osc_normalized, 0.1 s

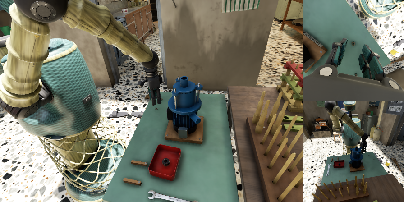R 516 182 76, 0 0 -100, -65 76 0, 45. Camera 891 -493 597, -42 71 -57, 89 43 -13

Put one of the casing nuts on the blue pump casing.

[0.000, 0.000, -0.014, 0.000, 0.000, 0.000, 0.20]
